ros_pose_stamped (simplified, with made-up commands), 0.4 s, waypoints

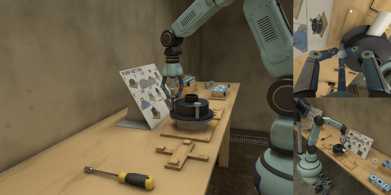R 398 -131 147, 0 0 -100, -98 19 0, 23, tips 0 -20 146, 17 10 145, -17 8 146. Base. Camera 86 792 372, 42 -88 -23, -91 -42 -4
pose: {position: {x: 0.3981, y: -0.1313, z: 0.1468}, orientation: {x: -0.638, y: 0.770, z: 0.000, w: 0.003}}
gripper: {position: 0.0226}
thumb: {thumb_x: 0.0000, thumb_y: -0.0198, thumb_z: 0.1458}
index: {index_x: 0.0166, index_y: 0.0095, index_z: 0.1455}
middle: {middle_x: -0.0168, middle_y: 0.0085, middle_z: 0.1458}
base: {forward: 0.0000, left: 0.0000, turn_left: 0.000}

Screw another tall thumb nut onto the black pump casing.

pose: {position: {x: 0.3982, y: -0.1314, z: 0.1479}, orientation: {x: -0.650, y: 0.760, z: 0.000, w: 0.002}}
gripper: {position: 0.0251}
thumb: {thumb_x: 0.0000, thumb_y: -0.0219, thumb_z: 0.1459}
index: {index_x: 0.0187, index_y: 0.0107, index_z: 0.1455}
middle: {middle_x: -0.0191, middle_y: 0.0097, middle_z: 0.1459}
base: {forward: 0.0000, left: 0.0001, turn_left: 0.000}
